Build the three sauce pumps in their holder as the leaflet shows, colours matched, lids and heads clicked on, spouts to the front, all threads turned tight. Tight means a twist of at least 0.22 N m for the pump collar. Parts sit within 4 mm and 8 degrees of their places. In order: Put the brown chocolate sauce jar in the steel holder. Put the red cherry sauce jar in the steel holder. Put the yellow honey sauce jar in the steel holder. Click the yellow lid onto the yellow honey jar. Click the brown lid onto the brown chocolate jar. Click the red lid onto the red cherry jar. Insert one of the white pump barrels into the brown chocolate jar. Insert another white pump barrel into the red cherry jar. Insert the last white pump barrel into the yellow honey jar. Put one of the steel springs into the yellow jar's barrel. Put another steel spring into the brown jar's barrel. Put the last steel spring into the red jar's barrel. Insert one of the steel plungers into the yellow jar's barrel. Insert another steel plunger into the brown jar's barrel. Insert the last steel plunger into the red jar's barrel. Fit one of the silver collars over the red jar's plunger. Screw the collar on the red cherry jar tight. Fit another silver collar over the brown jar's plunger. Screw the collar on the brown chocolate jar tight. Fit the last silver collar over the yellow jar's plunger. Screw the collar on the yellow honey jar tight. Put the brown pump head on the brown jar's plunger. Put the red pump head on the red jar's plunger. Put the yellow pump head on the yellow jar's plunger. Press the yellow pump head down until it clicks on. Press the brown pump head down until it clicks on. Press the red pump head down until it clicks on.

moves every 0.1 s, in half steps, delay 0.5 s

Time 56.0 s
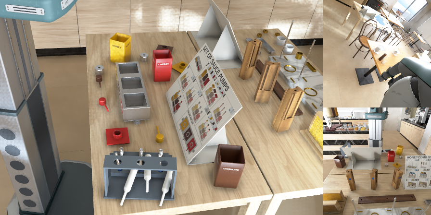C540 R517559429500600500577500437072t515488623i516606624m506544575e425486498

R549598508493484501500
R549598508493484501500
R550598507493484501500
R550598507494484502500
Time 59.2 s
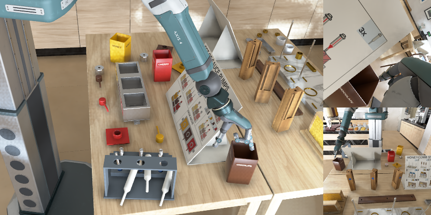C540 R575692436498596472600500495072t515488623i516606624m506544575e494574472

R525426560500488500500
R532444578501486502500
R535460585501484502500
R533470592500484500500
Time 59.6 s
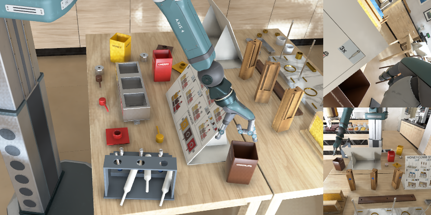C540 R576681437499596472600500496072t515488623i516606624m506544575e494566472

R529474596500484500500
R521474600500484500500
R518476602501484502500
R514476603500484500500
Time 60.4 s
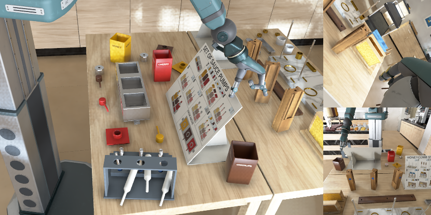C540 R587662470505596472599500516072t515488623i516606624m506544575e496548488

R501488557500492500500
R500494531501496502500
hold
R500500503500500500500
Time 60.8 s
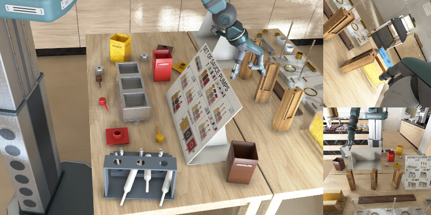C540 R590657490508596472596500527072t515488623i516606624m506544575e496544497

R500500500
hold
B495500495
R500500500 B485500487
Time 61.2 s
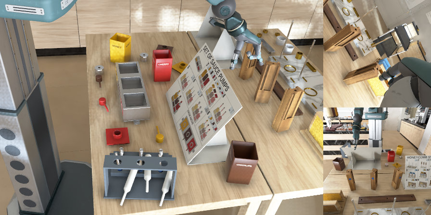C540 R590654500509596473595500532072t515488623i516606624m506544575e496542503

B473501476
R493496498 B463501467
B453502459
B445502453
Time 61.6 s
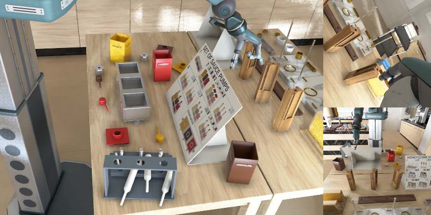C540 R590654500509596473595500532072t515488623i516606624m506544575e496542503

R497498500 B438503446
B434503442
B430504439
R500498500 B429504439
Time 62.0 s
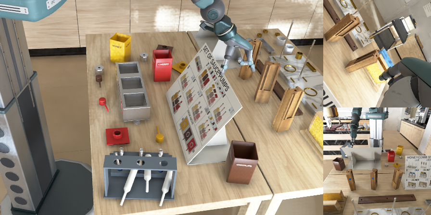C540 R577654487507596472597500525072t515488623i516606624m506544575e486542499

B430504439
B433504442
B437503445
B443503451
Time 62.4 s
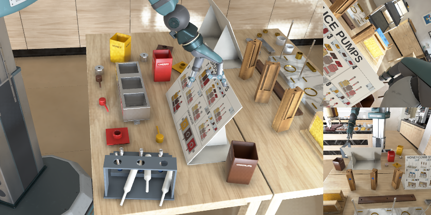C540 R546654464503596472600500510072t515488623i516606624m506544575e459541490

R501502502 B451502458
B460502466
B471501476
R504502499 B482501485
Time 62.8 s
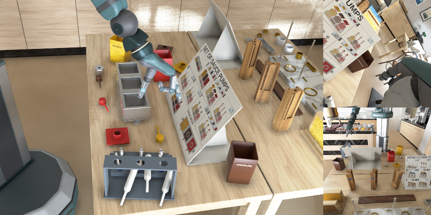C540 R509654445498596471600500492072t515488623i516606624m506544575e427542485

R506502500
B504500499
R502502499 B515500500
B526500498
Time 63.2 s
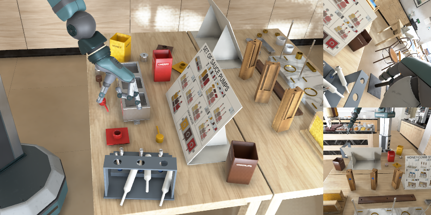C540 R481654436495596472598500481072t515488623i516606624m506544575e404542486

B536500498
B544500498
B552500498
B559500499
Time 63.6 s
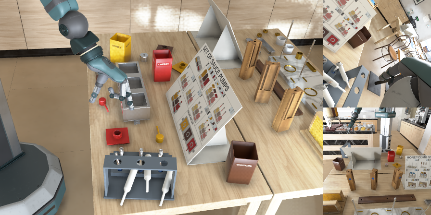C540 R479654435494596472598500480072t515488623i516606624m506544575e399542486

B565500500
B568500500
B571500500
B572500501
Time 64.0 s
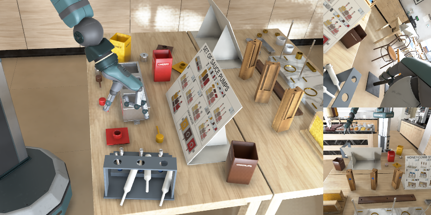C540 R492654426494596472598500480072t515488623i516606624m506544575e410542479

B572500501
B571500501
B567500501
B562500501
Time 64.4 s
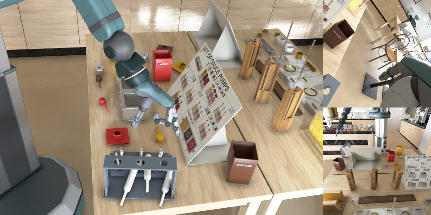C540 R513654410494596472598500480072t515488623i516606624m506544575e431542463

B556500501
B549500501
B540500501
B530500501
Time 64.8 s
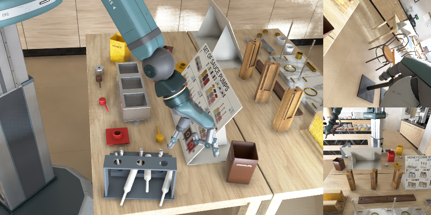C540 R537654393494596472598500480072t515488623i516606624m506544575e455542446

B520500500
B510500500
hold
hold
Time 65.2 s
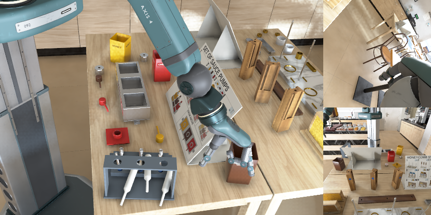C540 R556655380494596472598500480072t515488623i516606624m506544575e474542432

hold
hold
hold
hold
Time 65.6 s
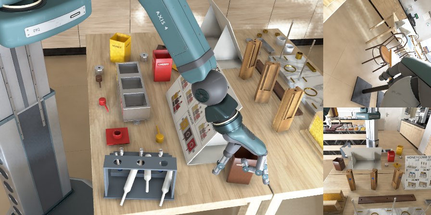C540 R561655375494596472598500480072t515488623i516606624m506544575e482542426

hold
R508510522502498499500
R519522547504498499500
R528534573506496498500
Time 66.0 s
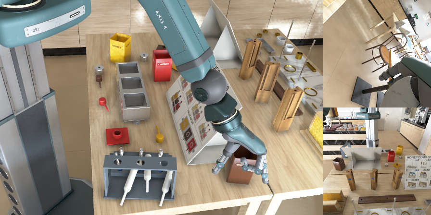C540 R561654376494596472598500480072t515488623i516606624m506544575e482542426

R535538588507494496500
R537542597509494498500
R538544598509494498500
R540546600509494498500
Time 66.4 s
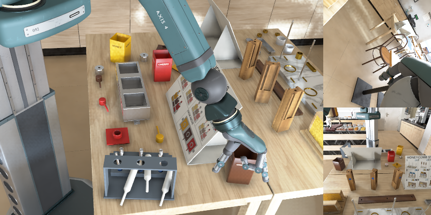C540 R562656379495596473598500481072t515488623i516606624m506544575e482542427

R540548600509494498500
R538546598509494498500
R538548598509494498500
R538548598508494501500
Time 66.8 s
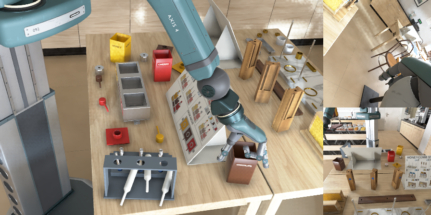C540 R569664397497597478599500485072t515488623i516606624m506544575e487546433

R538550598508494501500
R536552595507494499500
R532556588507494499500
R525552567506496498500
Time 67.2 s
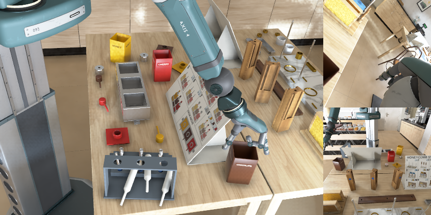C540 R577673417499599484599499489072t515488623i516606624m506544575e493554442

R517542545504498499500
R509524524
hold
hold
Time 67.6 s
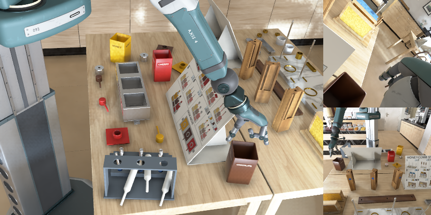C540 R585684436499599490600500493072t515488623i516606624m506544575e497566451

hold
R499500493503506497500
R500502484506512498500
R499504477509516498500
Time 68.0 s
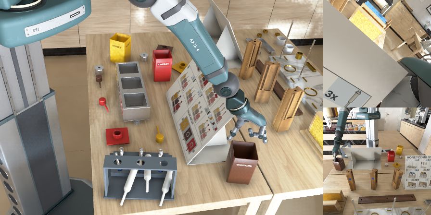C540 R588692444499600492600501495072t515488623i516606624m506544575e498576456

R501504476510516499500
R500502479508516501500
R499502483507512499500
R499502490
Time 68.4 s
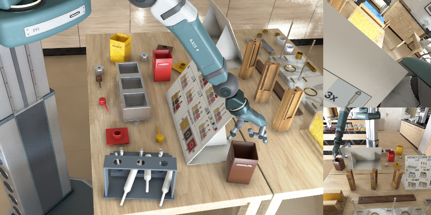C540 R588692444500600493600499492072t515488623i516606624m506544575e498577456

hold
R502500499500500500500
hold
hold
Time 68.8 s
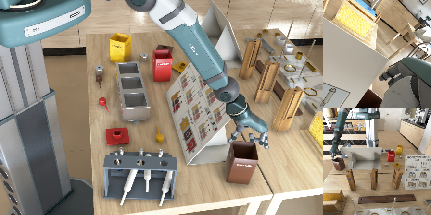C540 R588692440500600500598500481072t515488623i516606624m506544575e497578453

R497506503497496500500
R494510505493490501500
R492514506491486502500
R495516507491486502500
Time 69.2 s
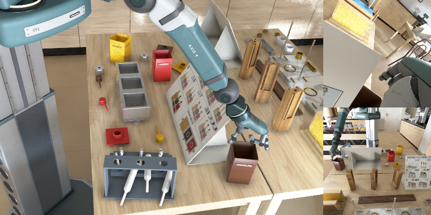C540 R588693439500600501598500479072t515488623i516606624m506544575e497579453

R495522507493490501500
R495526504496494501500
R497530500497496500500
R500528500
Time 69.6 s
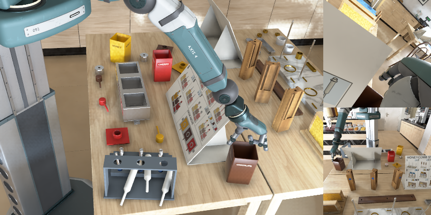C540 R588694439500600498599500484072t515488623i516606624m506544575e497579453

R500520500
hold
hold
Rt500505501i500495501
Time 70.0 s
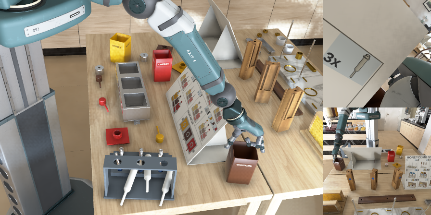C540 R587699440499600493600500490072t515488623i516606624m506544575e497583454

Rt500512501i500489501
Rt500513501i500486501
Rt500508501i500493501
Rt500505501i500494501m500500499
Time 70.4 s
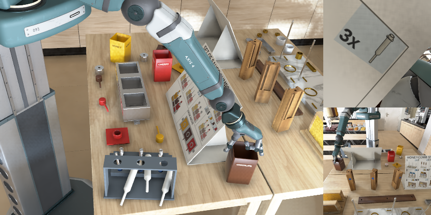C540 R587702440500600493600500491072t515488623i516606624m506544575e496588454

Rt500508501i500491501m500500497
hold
R500502500m500500497
R500502500498496501500m500500497
R498502501496492501500m500500497
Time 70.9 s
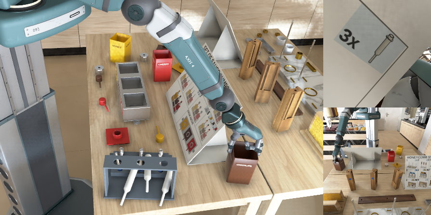C540 R587702440500600493600500491055t515499625i516594625m506544575e496588454

R498502501493488501500m500500497
R498502501492488499500
R498502501493490501500m500500497
hold
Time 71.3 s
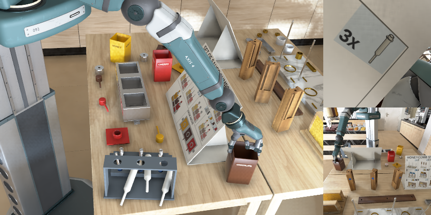C540 R587702440500600493600500491053t515500625i515592626m506544571e496588454

Rm500500497
hold
Rt499508501m500501498
Rt499511501i501490501
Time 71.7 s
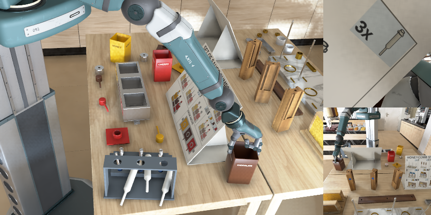C540 R587702440500599487600499499053t516500625i515592626m506544568e496588454

R500500500t499522500i501479500m500501500
R500498500t500533498i502468498
R500492500t501533498i503467498
R500480500t501533497i503466497m500500499
R500454500
R496432498i501467497
R474418491500502500500
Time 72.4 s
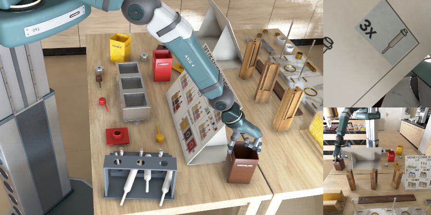C540 R587702440500599487600500500053t515500625i515592626m506545564e496588454

R446420480500504500500
R423426471500506500500
R412434467501508502500
R406440466501510502500
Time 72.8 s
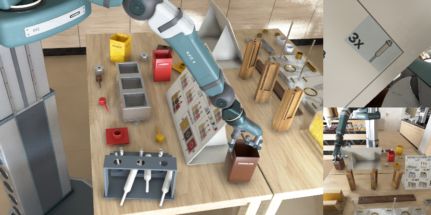C540 R587698440500599487600500500052t514501625i516592626m506545563e497582454

R405442468501510502500
R402444470500510503500
R400444472500510503500
R399444473500510503500
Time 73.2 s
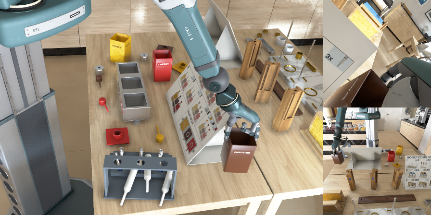C540 R577682437501599486600499497052t514501625i515592626m506545563e496559452

R401444476501510502500t503533498
R400444480501510502500
R399444483501510502500
R399444486500510503500
